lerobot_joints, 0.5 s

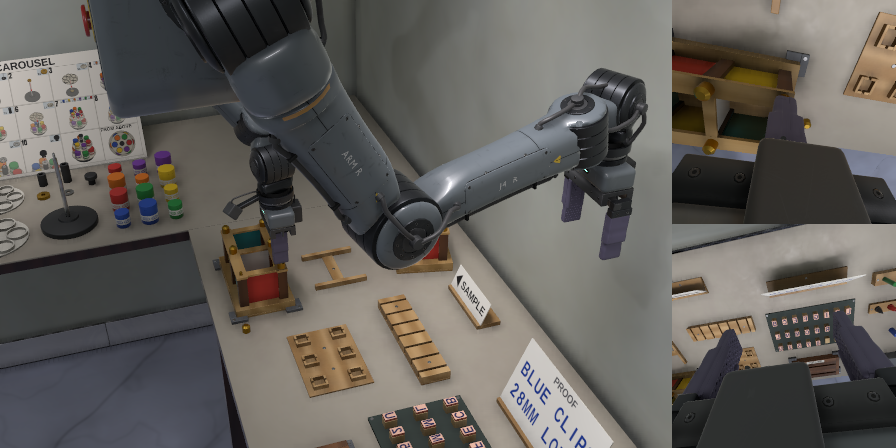R joints 24 -9 -10 79 -14 -105 26, 547 -96 368, 0 0 -100, 0 -100 0, 94. L joints -21 49 -34 95 -31 -41 76, 173 348 116, 1 0 -100, 0 -100 0, 0. Torso joints 752. Base. Camera -82 -958 1035, 23 81 -54, 96 -29 -3
{"right_j1.pos": 23.8, "right_j2.pos": -8.5, "right_j3.pos": -10.1, "right_j4.pos": 79.3, "right_j5.pos": -14.2, "right_j6.pos": -104.7, "right_j7.pos": 26.5, "right_grip.pos": 100, "left_j1.pos": -20.8, "left_j2.pos": 49.5, "left_j3.pos": -33.5, "left_j4.pos": 94.7, "left_j5.pos": -31.5, "left_j6.pos": -41.4, "left_j7.pos": 75.8, "left_grip.pos": 0, "t1.pos": 752.2, "forward.pos": 0.0, "left.pos": 0.0, "turn_left.pos": 0.0}

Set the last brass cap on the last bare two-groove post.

{"right_j1.pos": 23.8, "right_j2.pos": -8.5, "right_j3.pos": -10.1, "right_j4.pos": 79.4, "right_j5.pos": -14.2, "right_j6.pos": -104.8, "right_j7.pos": 26.5, "right_grip.pos": 100, "left_j1.pos": -21.6, "left_j2.pos": 52.9, "left_j3.pos": -37.2, "left_j4.pos": 99.4, "left_j5.pos": -30.1, "left_j6.pos": -42.4, "left_j7.pos": 67.7, "left_grip.pos": 32, "t1.pos": 751.7, "forward.pos": -0.1, "left.pos": -0.1, "turn_left.pos": 0.0}
